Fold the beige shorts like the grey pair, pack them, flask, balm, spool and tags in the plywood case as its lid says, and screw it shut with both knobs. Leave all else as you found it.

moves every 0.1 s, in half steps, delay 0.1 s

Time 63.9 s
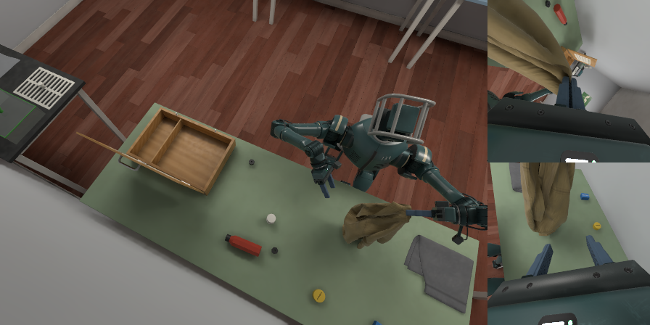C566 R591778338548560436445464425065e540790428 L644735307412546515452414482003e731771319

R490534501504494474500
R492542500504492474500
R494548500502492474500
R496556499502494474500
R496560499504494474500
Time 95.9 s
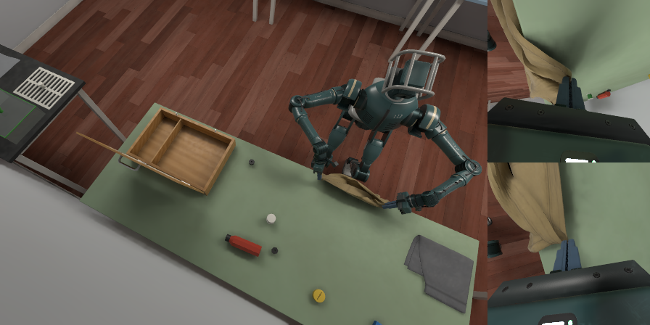C566 R602849378514589456457465417002e571802474 L684849338432574500465468412003e783812380

R473502448 L476502449504494499500e456502480
R473502446 L473500448e455504483
R474500443 L475502447
R473502441 L474500445
R471502440 L474502445500498500500
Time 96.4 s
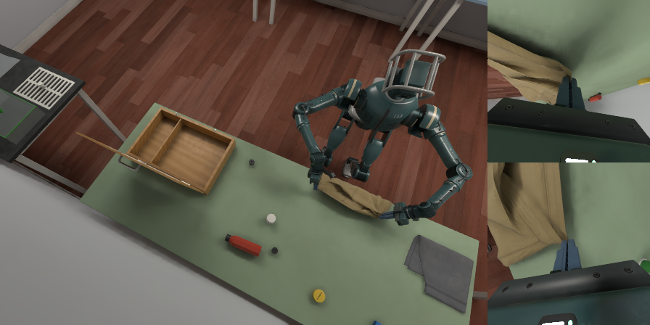C566 R594850363513589456457465417002e576803462 L677850324433574500467470410003e769813374

R469500441 L474500445
R469500442 L475500447
R473500448 L478502450
R478500457 L483502459
R482500470 L489500472
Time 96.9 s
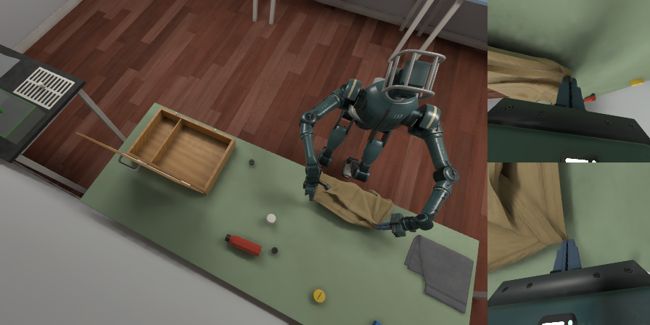C566 R587850348513589456457465417002e585804448 L670850311433574500467470410003e751813371

R491500486 L495500485
R496498495
hold
hold
hold
